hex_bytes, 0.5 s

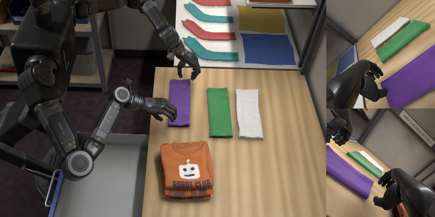R 11 1133 1001, 43 90 0, 90 -43 3, 37, tips 15 20 125, 21 72 125, 4 73 126, -12 73 121, -28 76 109. L 103 1139 1249, -10 100 0, -99 -10 10, 36, tips 15 -21 124, 21 -73 125, 4 -73 125, -13 -73 122, -28 -75 109. Base. Camera 2009, 0 74 68, 100 0 0

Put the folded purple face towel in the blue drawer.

92BA6C8ABB638077BF9CD8008008008008008008008008008008008008008008008097D68577B77DA8369EC800800800800800800800800800800800800800800800800800800
